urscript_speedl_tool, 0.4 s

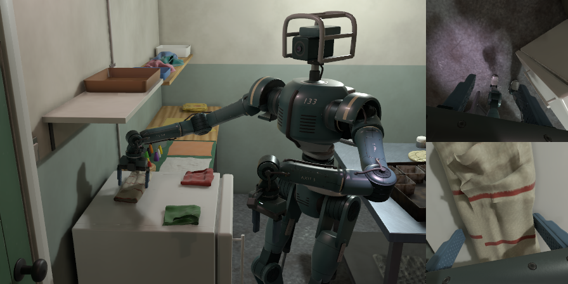R -349 753 1671, -8 100 0, 99 8 -8, 108. L 156 650 1088, 0 100 0, -65 0 76, 67. Base. Camera 773, 0 32 95, 100 0 0

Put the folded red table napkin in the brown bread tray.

speedl(in_tool([0.000, -0.002, 0.012, -0.18, 0.00, 0.00]), a=5) # right
rq_move(4) # right
speedl(in_tool([0.000, 0.000, 0.000, 0.00, 0.00, 0.00]), a=5) # left
rq_move(100) # left
set_base([0.000, 0.000, 0.000])
